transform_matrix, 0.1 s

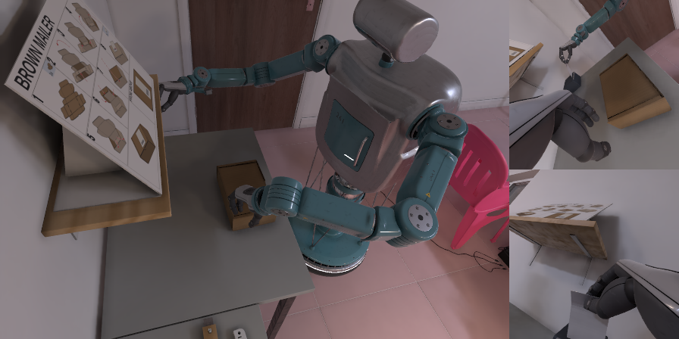R 699 -356 172, 68 49 -55, 66 -7 75, 0, tips 15 41 124, 21 51 125, 4 52 125. L 611 133 139, 10 2 -100, -18 98 0, 40, tips 15 -19 124, 21 -74 125, 4 -75 125. Base. Camera 859 518 822, -38 -56 -73, -87 48 9
right matrix: -0.330 0.657 0.678 0.699 0.868 -0.070 0.491 -0.356 0.370 0.751 -0.548 0.172; gripper: 0.000; thumb: 0.015 0.041 0.124; index: 0.021 0.051 0.125; middle: 0.004 0.052 0.125
left matrix: -0.980 -0.177 0.096 0.611 -0.176 0.984 0.015 0.133 -0.097 -0.002 -0.995 0.139; gripper: 0.040; thumb: 0.015 -0.019 0.124; index: 0.021 -0.074 0.125; middle: 0.004 -0.075 0.125
base: 0.000 0.000 0.000

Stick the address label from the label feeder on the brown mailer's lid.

right matrix: -0.333 0.657 0.676 0.687 0.866 -0.070 0.495 -0.354 0.372 0.751 -0.546 0.194; thumb: 0.016 0.051 0.120; index: 0.020 0.043 0.122; middle: 0.004 0.049 0.123
left matrix: -0.979 -0.177 0.097 0.612 -0.176 0.984 0.016 0.133 -0.098 -0.002 -0.995 0.139; gripper: 0.041; thumb: 0.016 -0.018 0.124; middle: 0.004 -0.074 0.125
